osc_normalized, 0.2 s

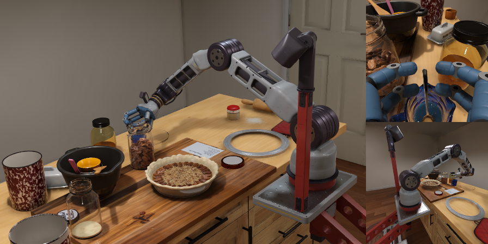R 958 217 129, -2 91 -41, 100 3 2, 24, tips 18 -21 130, 18 20 131, -18 20 130, -18 -20 130. Base. Camera -502 1414 890, 65 -67 -37, -73 -68 -5

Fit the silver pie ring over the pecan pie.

[-0.048, -0.176, 0.126, -0.069, 0.004, -0.028, 0.34, 0.000, -0.037, 0.003, 0.000, 0.040, 0.000, 0.000, 0.039, 0.003, 0.000, -0.042, 0.003, 0.000, 0.000, 0.000]
